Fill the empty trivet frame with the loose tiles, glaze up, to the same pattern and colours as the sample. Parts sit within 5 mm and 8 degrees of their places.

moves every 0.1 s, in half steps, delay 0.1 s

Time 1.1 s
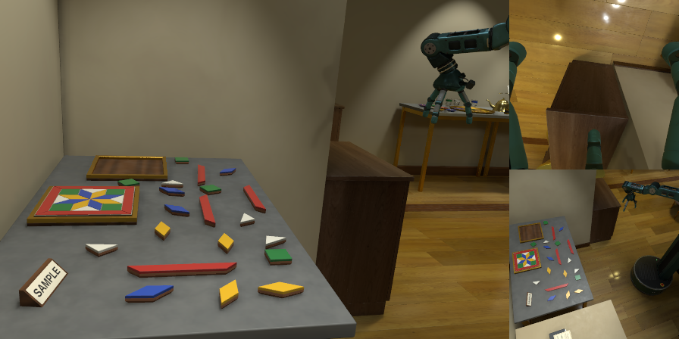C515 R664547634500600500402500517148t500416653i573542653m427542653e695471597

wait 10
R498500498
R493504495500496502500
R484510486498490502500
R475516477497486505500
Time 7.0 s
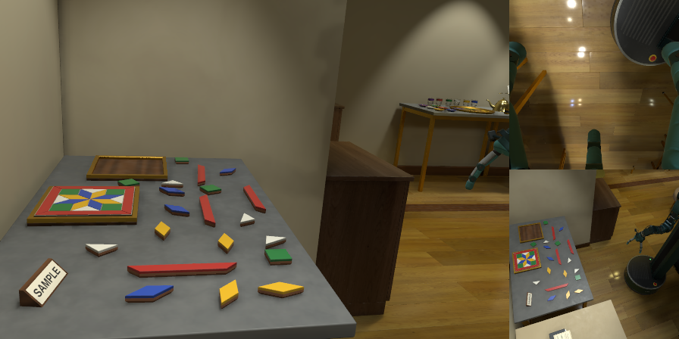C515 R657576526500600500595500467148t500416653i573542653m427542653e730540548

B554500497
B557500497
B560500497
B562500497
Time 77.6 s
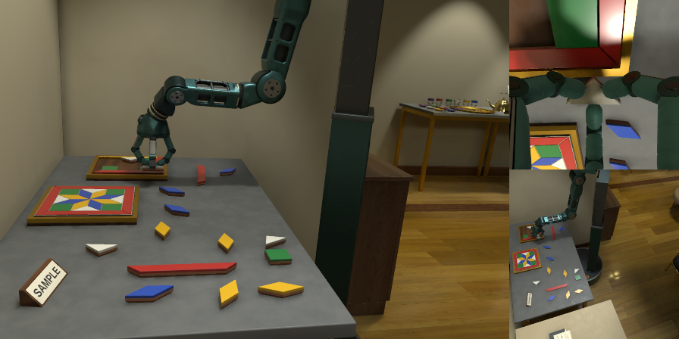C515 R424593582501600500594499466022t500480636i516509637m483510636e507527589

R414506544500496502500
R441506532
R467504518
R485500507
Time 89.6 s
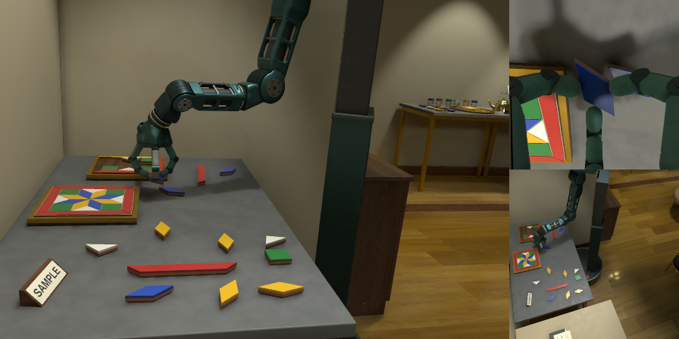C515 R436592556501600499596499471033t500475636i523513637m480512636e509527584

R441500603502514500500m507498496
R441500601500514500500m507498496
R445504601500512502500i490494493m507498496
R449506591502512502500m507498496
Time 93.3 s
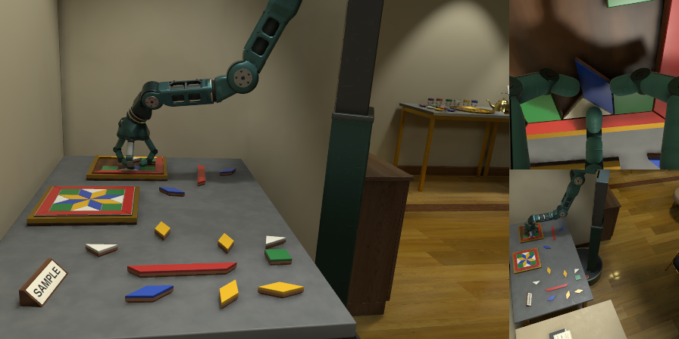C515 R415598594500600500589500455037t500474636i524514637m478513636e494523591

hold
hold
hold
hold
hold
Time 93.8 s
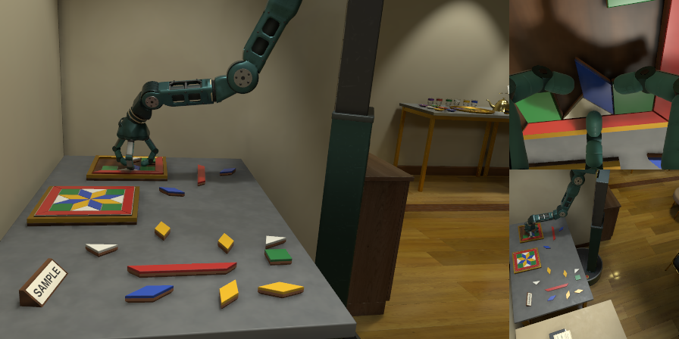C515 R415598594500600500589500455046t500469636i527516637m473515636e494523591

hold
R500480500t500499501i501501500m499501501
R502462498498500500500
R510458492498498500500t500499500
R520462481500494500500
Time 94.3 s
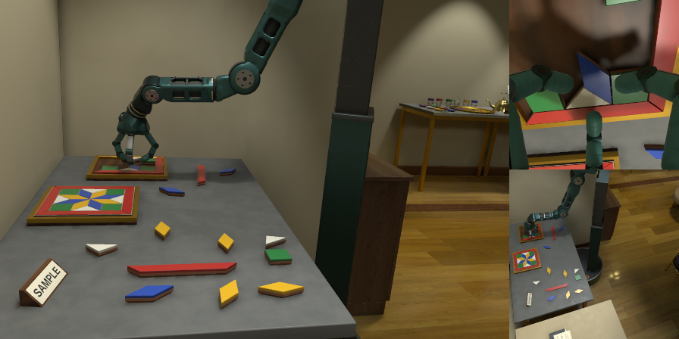C515 R415592593500600500590500456048t500468637i528516637m472516637e497524591

R536470461500486500500
R551478443500480498500
R564486430500474498500
R573492422500468500500
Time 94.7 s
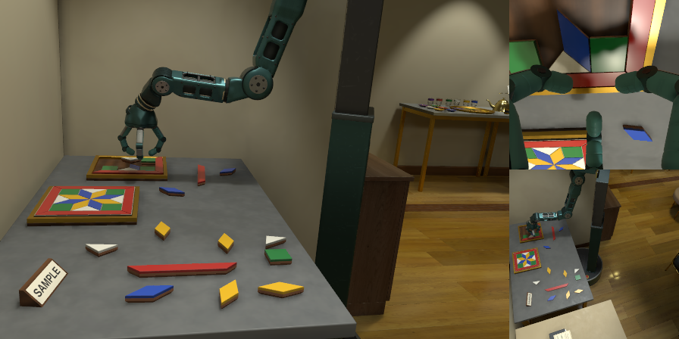C515 R426586582500600500595500469048t500467637i528516637m472516637e508527589

R576496417500464500500
R573496416500464498500
R561496408500462498500
R549494399498458498500
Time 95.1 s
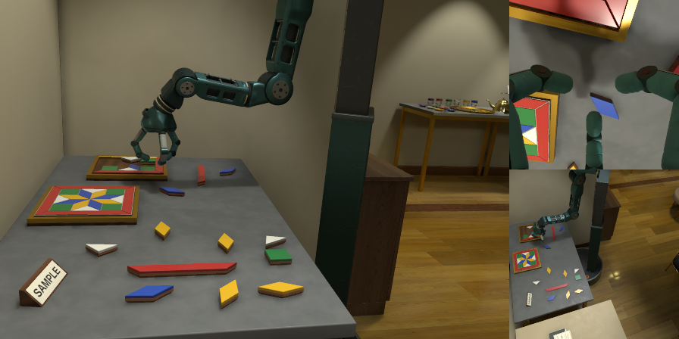C515 R443585560500600501600500501048t500467637i528516637m472516637e519529589

R545494398498458498500
R549494401498458500500
R559494405498458500500
R569494413500458498500
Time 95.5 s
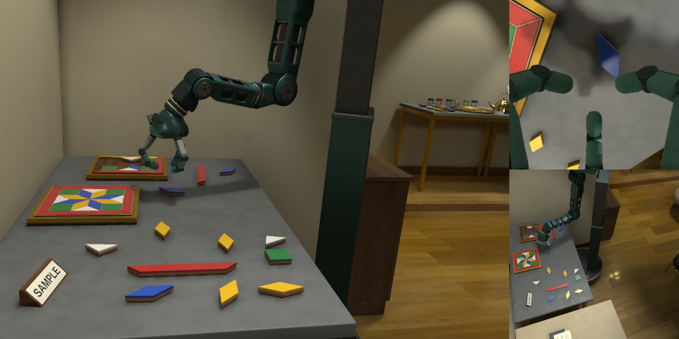C515 R455584538499600500594500533048t500467637i528516637m472516637e521529588

R583494430500458498500
R592494444498460498500
R591496459498462498500
R580496472498468498500
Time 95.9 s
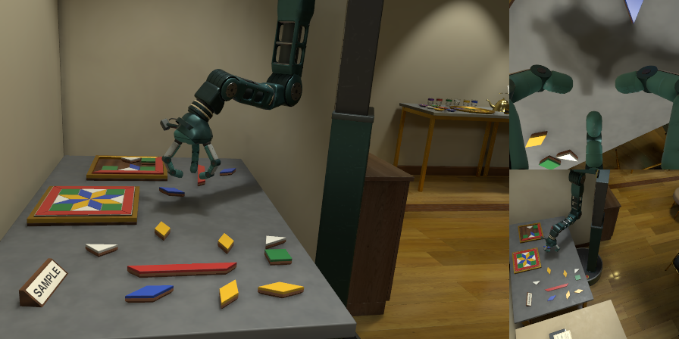C515 R475582527500600500580500560048t500467637i528516637m472516637e526530591

R558496483500478498500
R535498490500486498500
R515500495
hold
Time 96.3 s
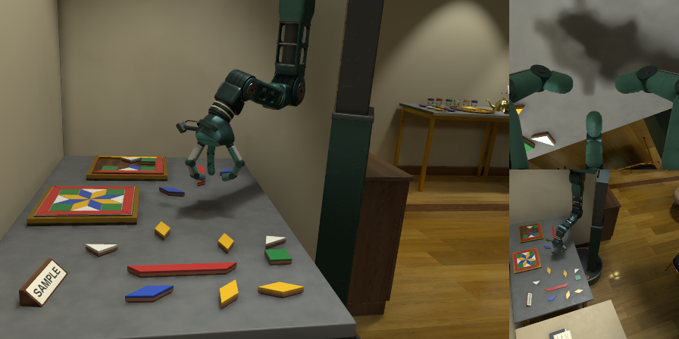C515 R481582525500600500575500566048t500467637i528516637m472516637e528530594

R500500500500500500500
hold
B499500500
B492500500
B478500500
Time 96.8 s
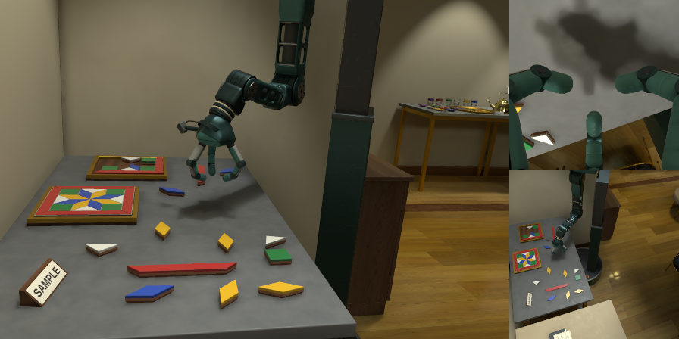C515 R482582525500600500575500567048t500467637i528516637m472516637e529530593

B463500500
B451500500
B445500500
R506498499 B445500501
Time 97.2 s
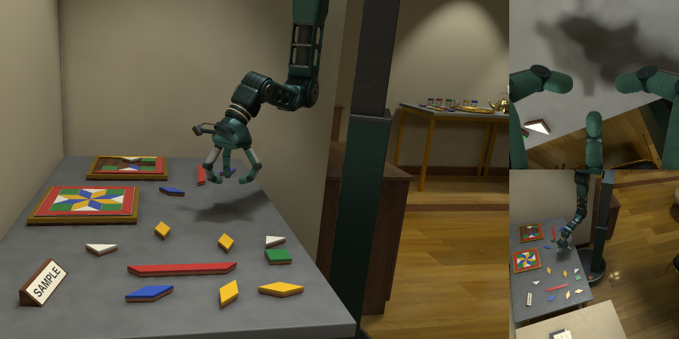C515 R498582521500600500575500567048t500467637i528516637m472516637e548530588

B451500501
B460500500
B473500500
B488500501
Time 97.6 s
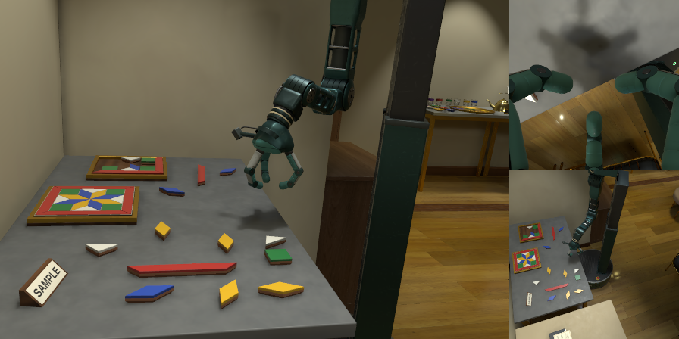C515 R519582516500600500575500567048t500467637i528516637m472516637e566530584

B499500506
B504500517
B506500531
R500500498 B508500543
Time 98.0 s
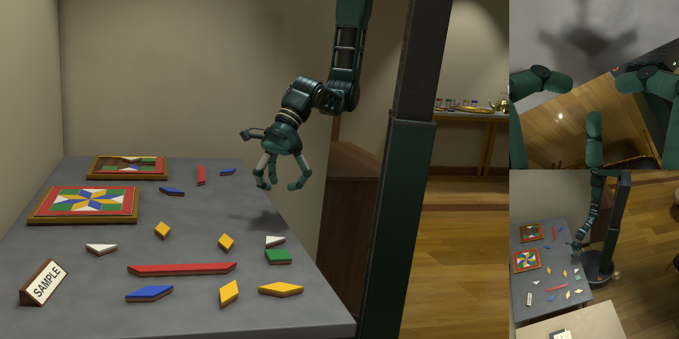C515 R521582513500600500572500569048t500467637i528516637m472516637e565530583

B509500553
R504500497500498500500 B510501562
B511501569
B512501572
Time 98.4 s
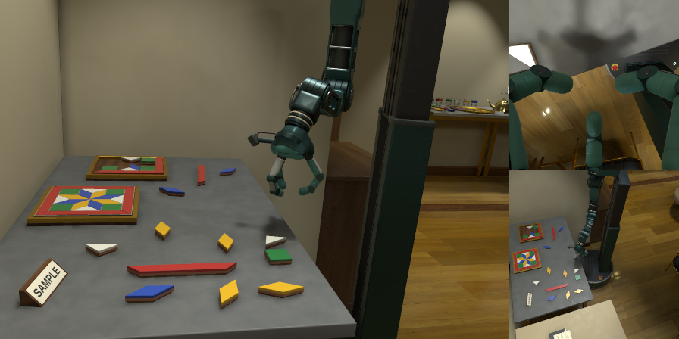C515 R531582502500600500556500583048t500467637i528516637m472516637e560530580

B513501574
B513501573
B512501570
B511501565
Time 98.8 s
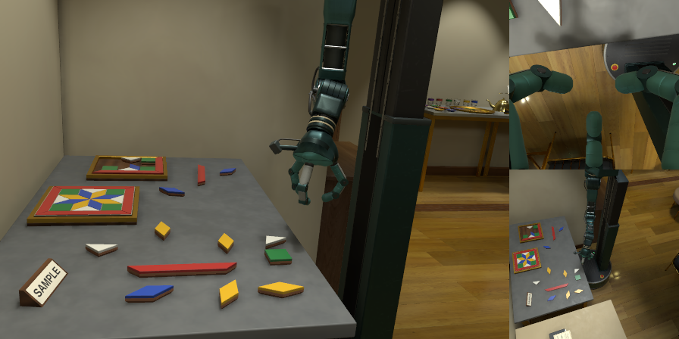C515 R542582494500600500539500592048t500467637i528516637m472516637e555530575

B510501558
B509500548
B507500537
B504500525
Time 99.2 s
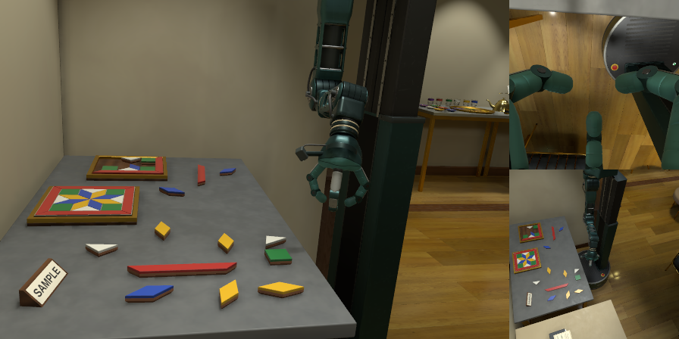C515 R553582488500600500522500598048t500467637i528516637m472516637e552530571

B502500512
R499500502 B505500501
B516500494
B530500489
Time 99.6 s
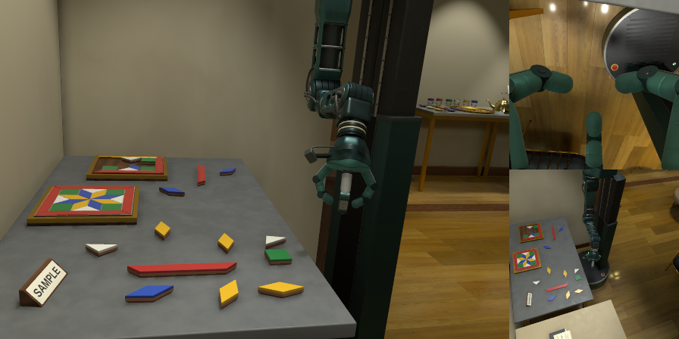C515 R553582487500600500520500598048t500467637i528516637m472516637e549530569

B543499484
R489502495 B552499481
B558499482
B559499482
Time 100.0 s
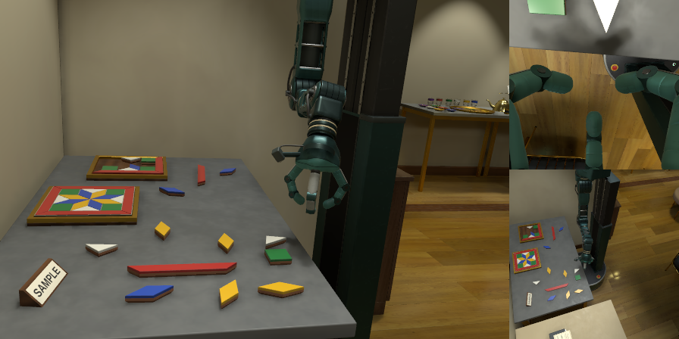C515 R526582480500600500525500597048t500467637i528516637m472516637e528530563

B556499482
B549499484
B540500487
B528500491
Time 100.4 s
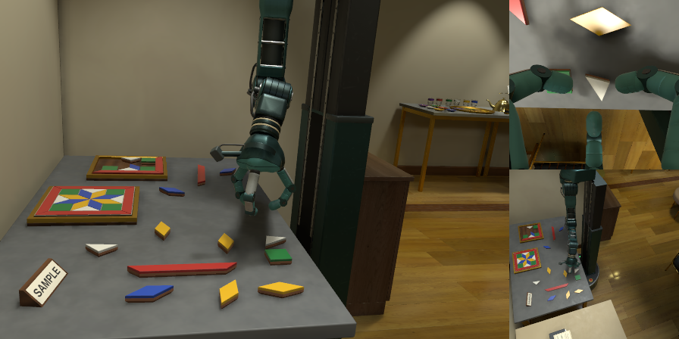C515 R500582474501600500530500595048t500467637i528516637m472516637e507530557

B513500495
hold
hold
hold
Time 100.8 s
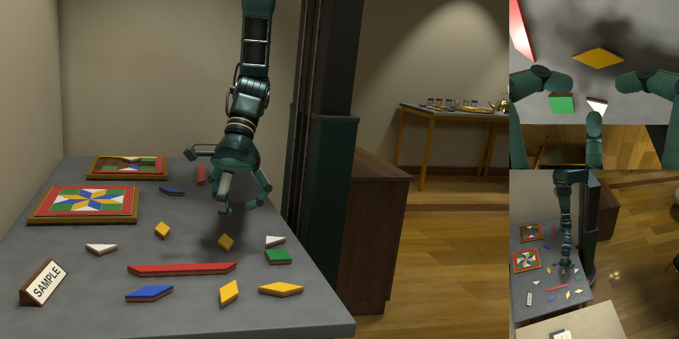C515 R496582474500600500531500595048t500467637i528516637m472516637e503530556

hold
hold
hold
hold
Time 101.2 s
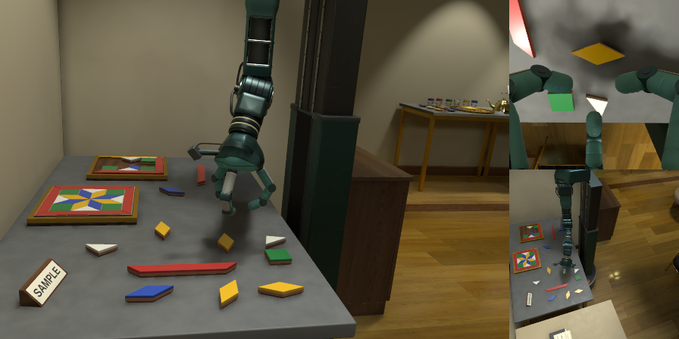C515 R497582474500600500531500595048t500467637i528516637m472516637e503530556

hold
hold
R497512501
R494530500500502500500
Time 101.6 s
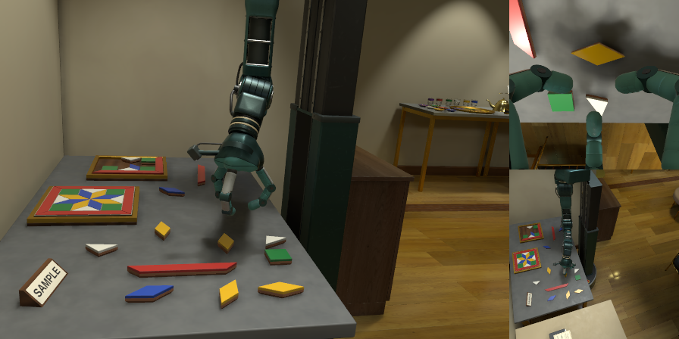C515 R497582474500600500531500595048t500467637i528516637m472516637e503530557

R489550501500504500500
R485562502500504500500
R485556502500504500500
R487544502500506500500
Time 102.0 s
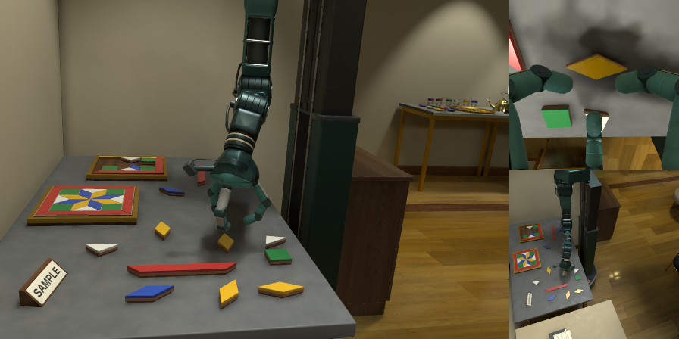C515 R494594474500600501533499594048t500467637i528516637m472516637e503530556

R489526503
R491510501498502499500
hold
R499500502
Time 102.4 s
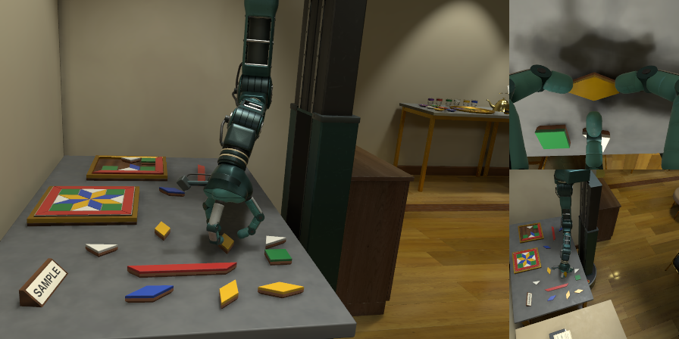C515 R492598474501600500536500593048t500467637i528516637m472516637e503530556

hold
hold
R501510498499502502500t500503500i498499500m502499500
R499520497t500508500i493496500m507496500
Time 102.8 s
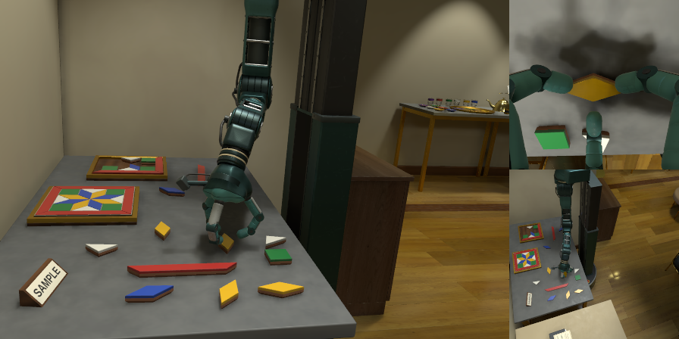C515 R492599475500600500536500593048t500467637i528516637m472516637e503530556

R500516500500502500500t500501500i499499499m501500499
R500506500t500504499i495497498m505497498
R500502500t500504500i496498500m504498500
hold
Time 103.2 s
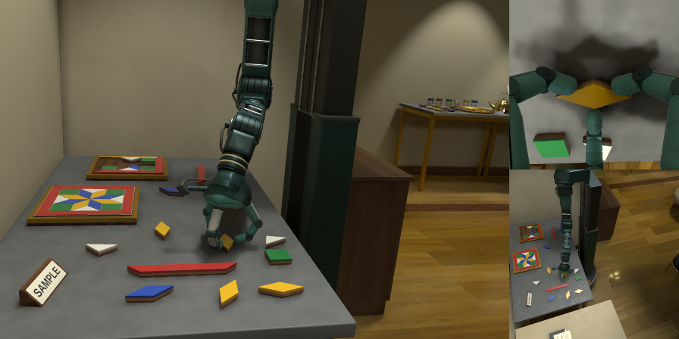C515 R492601474500600500537500593037t500473636i523513636m477513636e503530555

Rt500499500i500500501m500500501
Rt500501498i497498497m504498497
Rt500504497i494496495m507496495
Rt500503498i495497497m506497497
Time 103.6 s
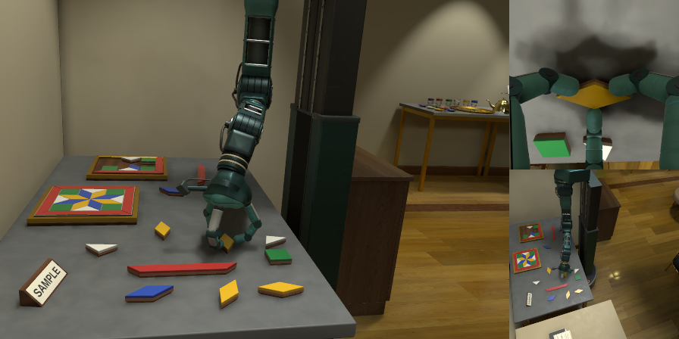C515 R492601474500600500537500593034t500474636i522513636m478513636e503530555

hold
R499494502
R499488502t500503498
R500478500
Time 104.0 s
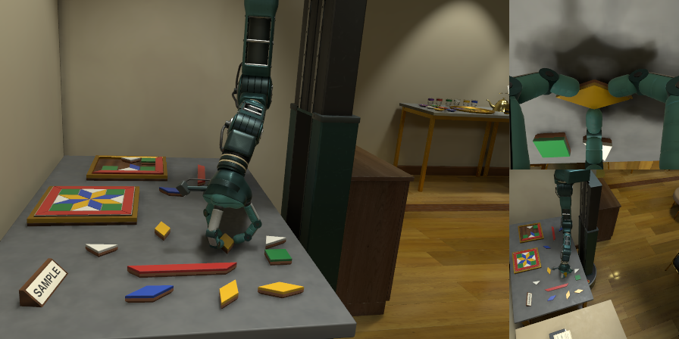C515 R492601475500600500537500593034t500475636i521512636m478513636e503530556

R498470499i495497497m507496496
R487470500502504501500t500503499
R472474502502510501500i494497497m508495495
R444480506500518500500
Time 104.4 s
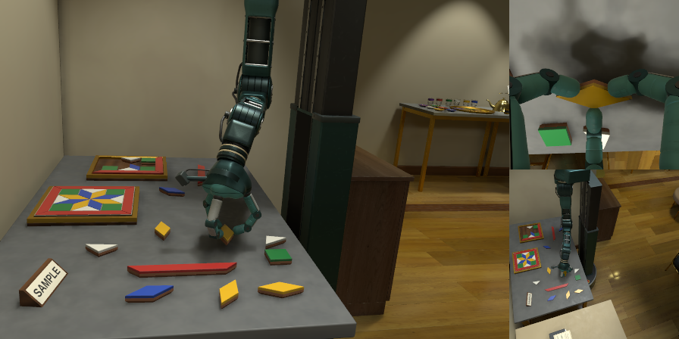C515 R490595475500600500539500592033t500475635i521512636m478513636e503530556

R419486513500528500500t500504498
R401494522500534500500
R390498531500538500500i493497496m509495494
R386500542499540502500
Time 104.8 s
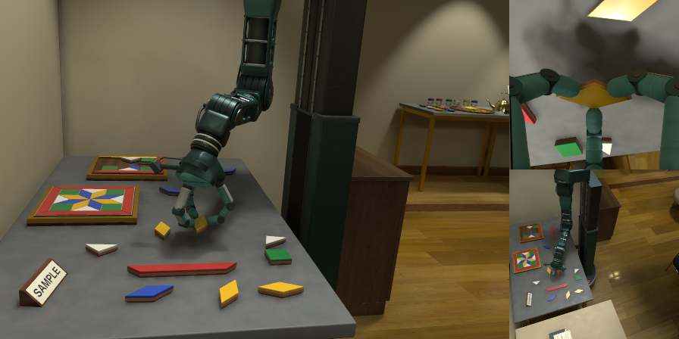C515 R472592478501600500558500581033t500475635i521512636m478513637e503530555

R390500552501540503500
R396500560501540503500
R400500567501540503500
R405500575499538502500
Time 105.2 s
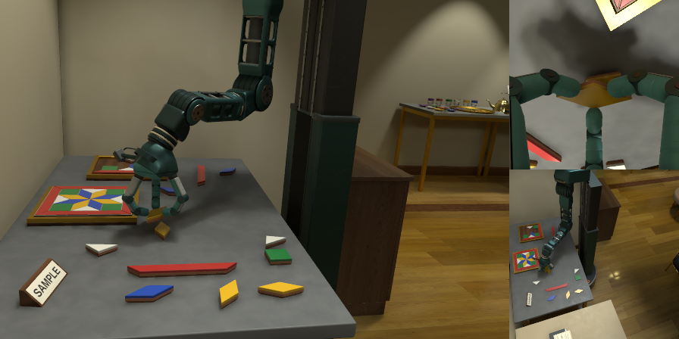C515 R448592490500600500580500559033t500475635i521512636m478513636e501530553

R410500581500538500500
R418500588502540501500
R425500594503538503500
R433500601501538503500
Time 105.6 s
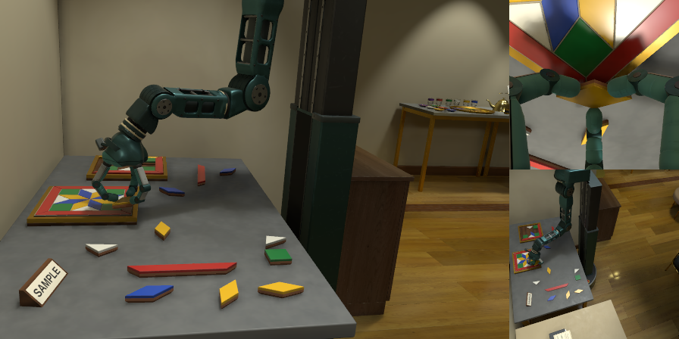C515 R427592511500600500595500530033t500475635i521512636m478513636e498530553

R440500605502538501500
R447500609502538501500
R455500612502538501500i493497497
R464500617502538501500i493498497
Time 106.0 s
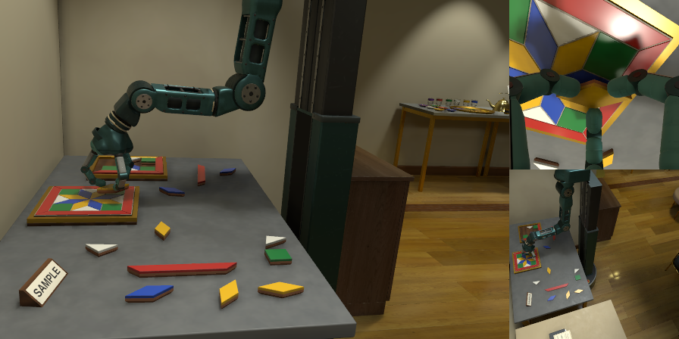C515 R416592532501600499600499505033t500475635i521512636m478513636e496529554

R474498618502536501500
R486500619502536501500i493498497m510494494
R496500620504536501500i493498497
R507500619504536501500i493498497
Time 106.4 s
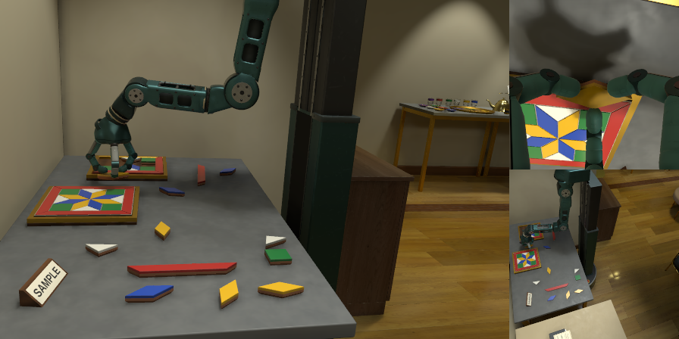C515 R411592558501600499597499477033t500475635i521512636m478513636e494529556

R515500620502538501500i493498496m509494494
R526502619502538501500i493498496
R533504615502536501500i493498496
R535506603502532501500i493498496
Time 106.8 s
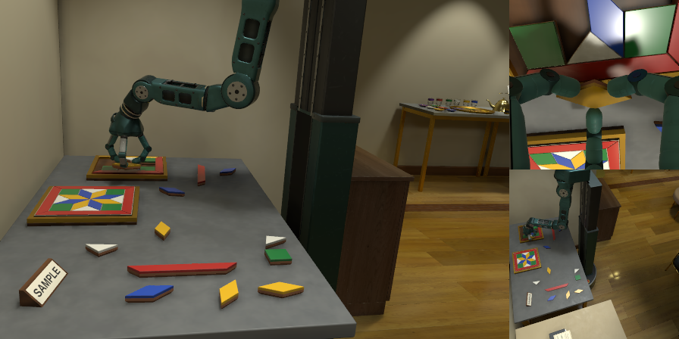C515 R415592584500600499587500450033t500475635i521512636m478513636e494529559

R528508586502526501500i493498496
R511506558503518499500i493498496
R496504534503510499500i493498496
R491502516i493498496m510494493
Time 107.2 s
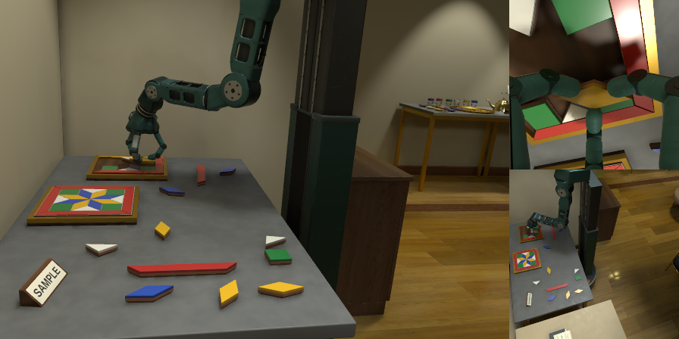C515 R420594601500600500577500436033t500475635i521512636m478513636e492529562

Ri493498496
Ri493498496
Ri493498496
Ri493499497m509494494
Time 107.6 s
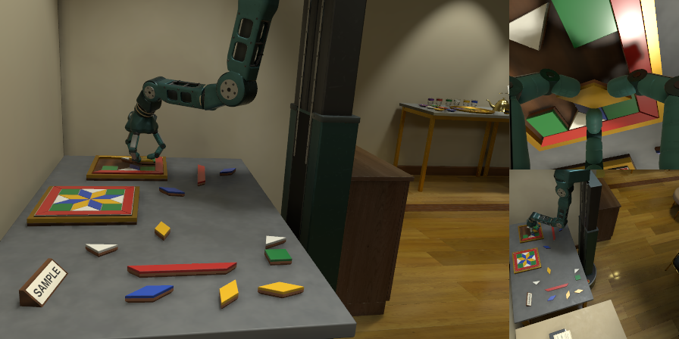C515 R419594602500600500576500436033t500475635i521512636m478513636e491529562

R504500501i493499497
Ri493499497
R502502501500498500500i493499496
R499506502i493499496m510494493
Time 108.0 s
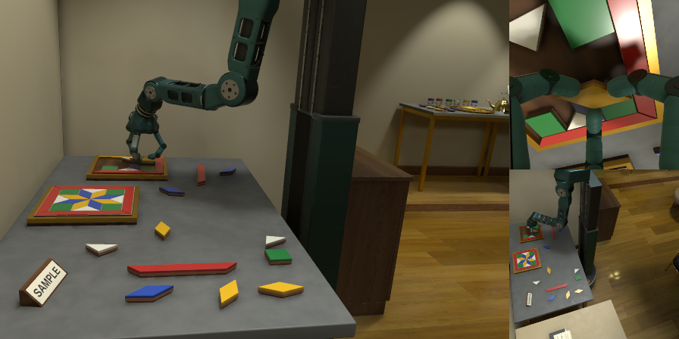C515 R419594602500600501577500436033t500475635i521512636m478513636e492529562

R500512500i493499496
R500514500i493499497m509494494
R501514498i493499497
R501512498i493499497
